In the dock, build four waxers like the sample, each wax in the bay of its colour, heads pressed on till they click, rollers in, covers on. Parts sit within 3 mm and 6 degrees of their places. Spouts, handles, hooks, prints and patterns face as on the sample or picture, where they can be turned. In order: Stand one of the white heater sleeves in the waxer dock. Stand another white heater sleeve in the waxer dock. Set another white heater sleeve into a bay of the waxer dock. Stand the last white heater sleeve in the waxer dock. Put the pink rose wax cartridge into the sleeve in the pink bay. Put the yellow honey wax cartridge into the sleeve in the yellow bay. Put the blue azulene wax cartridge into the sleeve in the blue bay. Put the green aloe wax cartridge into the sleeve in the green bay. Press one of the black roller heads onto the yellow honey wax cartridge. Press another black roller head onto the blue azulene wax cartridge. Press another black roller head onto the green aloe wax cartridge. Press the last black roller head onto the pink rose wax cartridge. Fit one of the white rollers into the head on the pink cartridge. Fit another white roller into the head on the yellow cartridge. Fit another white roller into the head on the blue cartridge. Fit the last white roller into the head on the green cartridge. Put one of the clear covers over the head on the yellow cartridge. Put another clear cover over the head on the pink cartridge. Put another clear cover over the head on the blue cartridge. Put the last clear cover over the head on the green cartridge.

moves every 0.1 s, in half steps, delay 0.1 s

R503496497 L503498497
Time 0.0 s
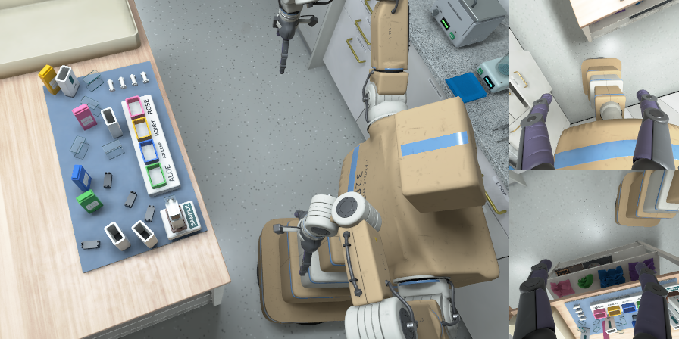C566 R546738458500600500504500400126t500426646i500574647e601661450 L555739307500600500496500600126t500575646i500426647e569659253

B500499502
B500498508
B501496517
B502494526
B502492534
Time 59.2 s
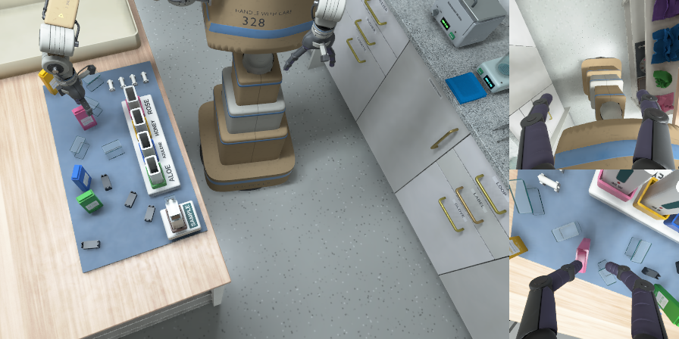C566 R388777423501600500565499424035t500474646i500525646e402688472 L569739446500600500401500483126t500575646i500426647e620659468

R484498512500512503500e501496499
R493500507
R498500504
hold
R503498503
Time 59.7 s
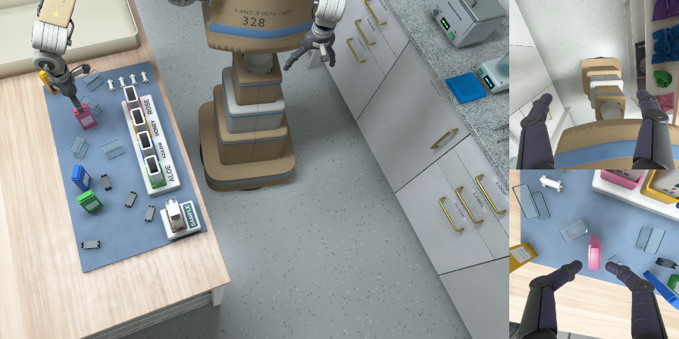C566 R384777424500600500559500419035t500474646i500525646e402688473 L569739446500600500401500483126t500575646i500426647e620659468

hold
hold
R504506504
R504518504t500501500
R504532504499498499500t500505499i500494499
R503536503t500505500i500496500
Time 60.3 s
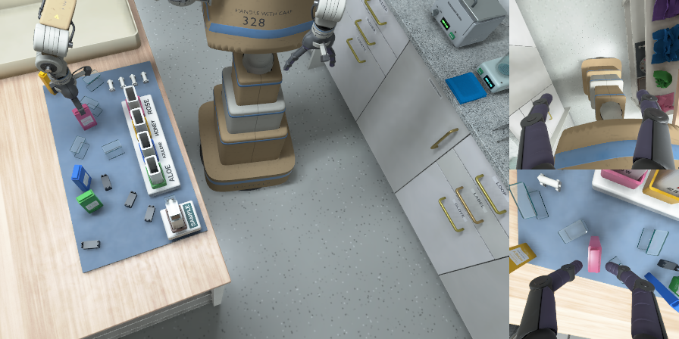C566 R385782424500600500559500419033t500475646i500524646e401690472 L569739446500600500401500483126t500575646i500426647e620659468

R503530503t500505500i500496500
R503516503t500504501i500497501
R503504503t500505500i500496500
Rt500505500i500496500
Rt500503500i500495500
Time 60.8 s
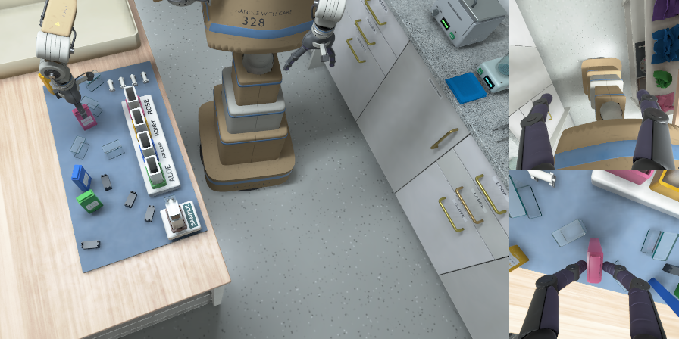C566 R385787424500600500559500420021t500482646i500519646e401693472 L569739446500600500401500483126t500575646i500426647e620659468

Rt500504498i500494498
Rt500509496i500486495
R503488503500498500500t500515493i500479490
R504474504500494500500t500515494i500479491
R513452502500480500500t500515494i500478491
R524438502500464500500
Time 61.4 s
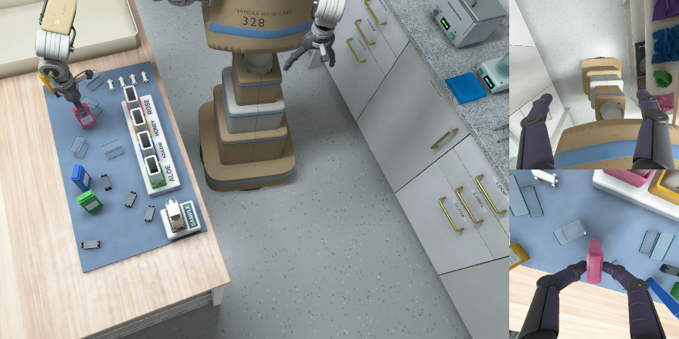C566 R386782424500600500565500424017t500483646i500517646e401690472 L568739446500600500401500483126t500575646i500426647e620659468

R534430504500456500500t500515494
R541430506500454500500
R545432507500454500500
R548438513500454500500
R553440519500454500500
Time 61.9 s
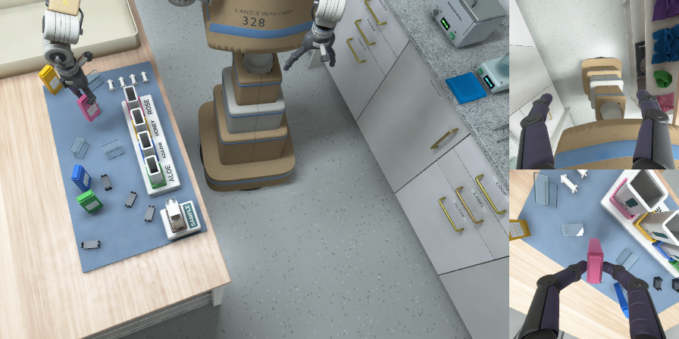C566 R396766425499600500590500456017t500484646i500517646e406678477 L569739446500600500401500483126t500575646i500426647e620659468

R559440525501452499500
R563442529501448499500
R567446533501446499500
R568452538500448500500
R565456537500450500500
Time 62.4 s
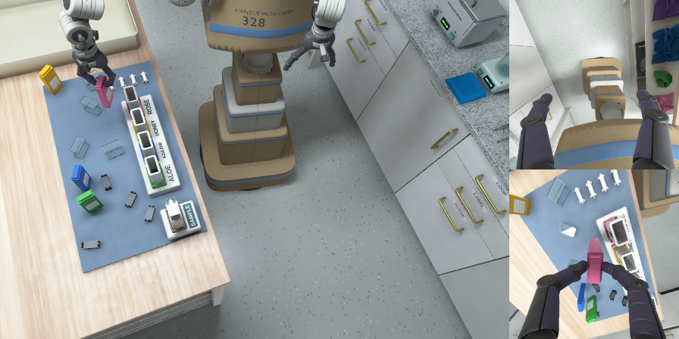C566 R412752431499600499600501501017t500484646i500517646e411668485 L569739446500600500401500483126t500575646i500426647e620659468

R560466534501456499500
R553476530501462499500
R542490524500472497500
R531500518500478497500
R519508512501484499500
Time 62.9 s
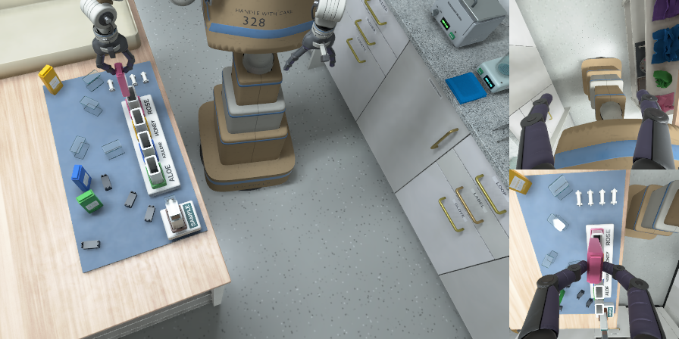C566 R424748438500600499595501532017t500484646i500517646e412665491 L569739446500600500401500483126t500575646i500426647e620659468

R510510507500490500500
R504508504
R503504503
R501500501501500499500
hold
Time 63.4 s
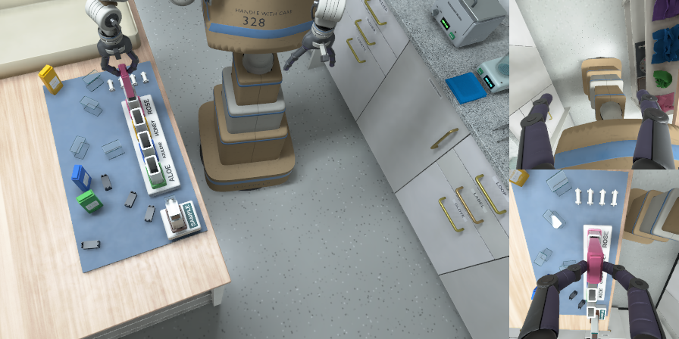C566 R425751439500600500593500536017t500484646i500517646e412666490 L569739446500600500401500483126t500575646i500426647e620659468

R503496503500500500500
hold
hold
R499504501
R497512503501500499500
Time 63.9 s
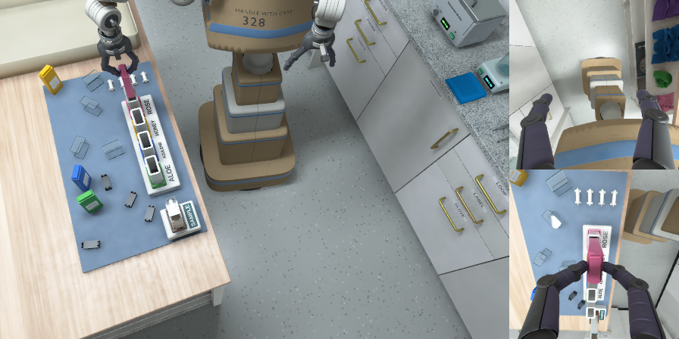C566 R425751438500600500593500536017t500484646i500517646e411666490 L569739446500600500401500483126t500575646i500426647e620659468

R499516501
R500518503
R503526503499500499500e493512490
R503536503
R500552503
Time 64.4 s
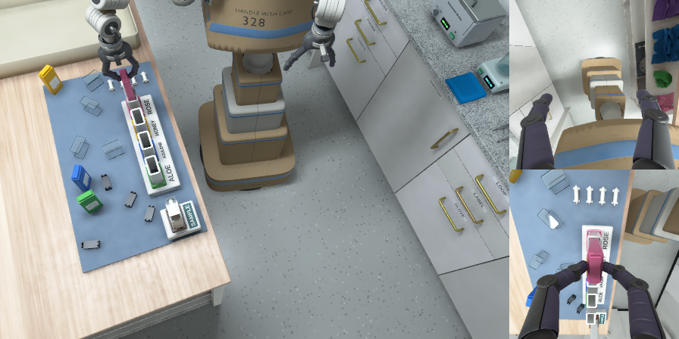C566 R425759438501600501593498536017t500484646i500517646e409670488 L569739446500600500401500483126t500575646i500426647e620659468

R500564503
R501564501
R503554503
R503538503
R501526504
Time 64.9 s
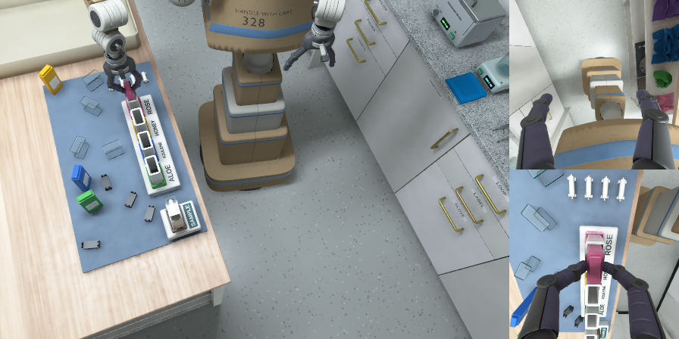C566 R424774438502600501593498536017t500484646i500517646e404679482 L568739446500600500401500483126t500575646i500426647e620659468

R501514504
R501506501
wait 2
Rt500511496i500483493
Rt500504499i500494498
R503496503t500499500i500501500
Rt500497500i500503500
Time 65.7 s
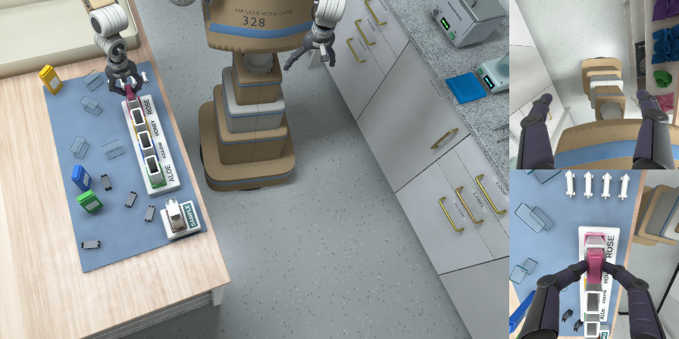C566 R424777438502600500593498536019t500483646i500518646e403680481 L569739446500600500401500483126t500575646i500426647e620659468

Rt500495500i500504500
R500494503t500498500i500501500
R500484503t500494500i500505500
R501472504t500495500
R501460504500502500500
